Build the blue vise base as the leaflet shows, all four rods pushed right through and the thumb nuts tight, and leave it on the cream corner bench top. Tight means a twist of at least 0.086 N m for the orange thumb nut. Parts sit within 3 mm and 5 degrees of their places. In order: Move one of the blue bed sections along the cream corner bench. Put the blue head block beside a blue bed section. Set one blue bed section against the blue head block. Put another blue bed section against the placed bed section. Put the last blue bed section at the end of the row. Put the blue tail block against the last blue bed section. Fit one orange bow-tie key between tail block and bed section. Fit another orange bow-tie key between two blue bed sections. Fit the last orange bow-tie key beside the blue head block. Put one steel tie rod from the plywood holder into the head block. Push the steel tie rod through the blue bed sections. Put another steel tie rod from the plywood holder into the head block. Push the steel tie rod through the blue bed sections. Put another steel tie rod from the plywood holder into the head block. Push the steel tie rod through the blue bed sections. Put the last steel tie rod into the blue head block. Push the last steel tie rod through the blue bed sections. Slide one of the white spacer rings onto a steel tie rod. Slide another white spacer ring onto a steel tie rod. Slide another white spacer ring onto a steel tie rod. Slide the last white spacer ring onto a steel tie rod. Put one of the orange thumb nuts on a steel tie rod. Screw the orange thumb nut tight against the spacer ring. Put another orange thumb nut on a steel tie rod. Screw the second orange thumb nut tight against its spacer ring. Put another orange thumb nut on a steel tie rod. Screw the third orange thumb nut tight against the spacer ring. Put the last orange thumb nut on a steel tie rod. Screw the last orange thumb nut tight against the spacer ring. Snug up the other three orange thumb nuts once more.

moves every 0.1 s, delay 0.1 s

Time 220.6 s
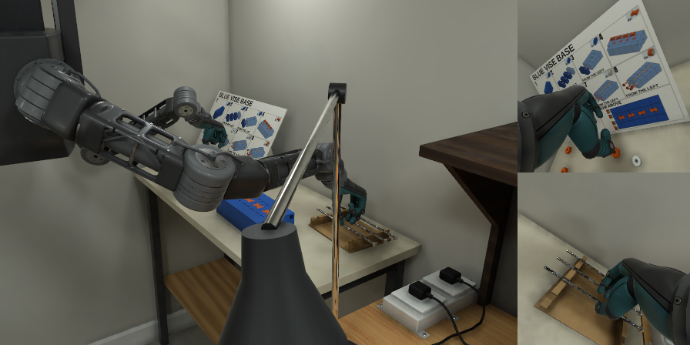C520 R557641534499600501587500550011t515535623i523562625m506560624r490540565e473581456 L464621626505600507445509417014t518473606i517432607m506457575r490460566e368615621

R502506499t501506498i500497499m500497499r500500497
Rt501508497i500496499m500496498
Rt500495502i501500501m500502501r500500502
R500500500t499492503i501499502m500498502
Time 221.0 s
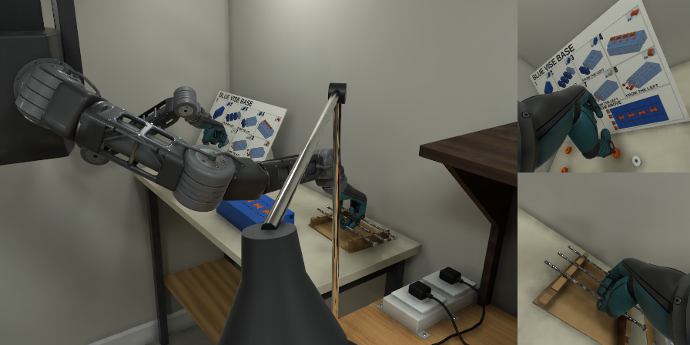C520 R557643534500600501586500550005t516539622i523560624m506558624r490540563e473581457 L464621626505600507445509417014t518473606i517432607m506457575r490460566e368615621

R500500500t499493502i500498501m500503501
Ri500494500m500502500
Ri500494500
Ri500494500
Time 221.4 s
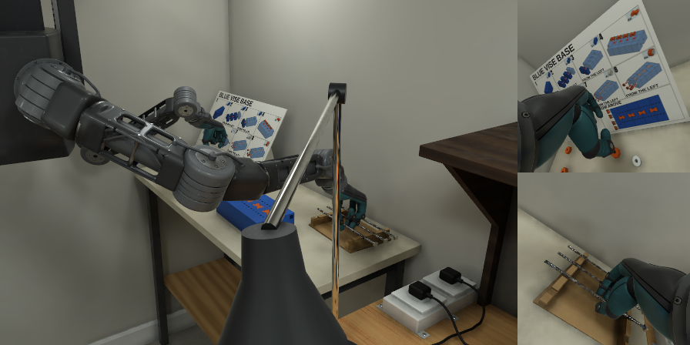C520 R557643534500600501586500550012t515532625i524558626m506560625r490540566e473581457 L464621626505600507445509417014t518473606i517432607m506457575r490460566e368615621

Rt500504499i499498499m500499500
Rt501508498i499497498m500497499r500500498
Rt501512497i499496497m500495498r500500497
Rt501510497i499495498m500495498r500500497
